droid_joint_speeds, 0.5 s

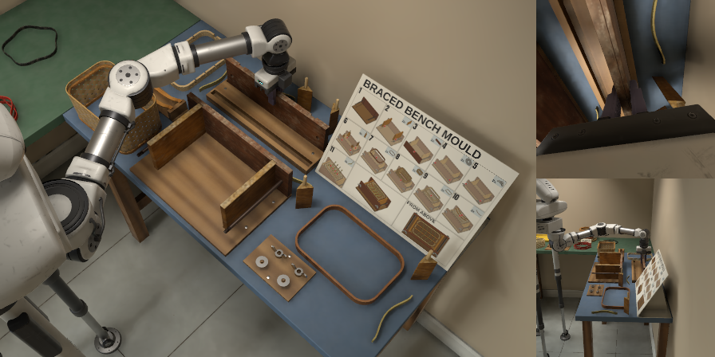R joints -48 103 97 62 76 90 62, 860 191 89, 0 0 -100, 97 25 0, 16. Torso joints 549. Base. Camera 312 -673 1264, 28 46 -84, 85 -52 -1

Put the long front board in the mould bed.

[0.00, 0.01, 0.02, 0.00, -0.02, -0.01, 0.00, 1.00, 0.088, 0.000, 0.000, 0.000]
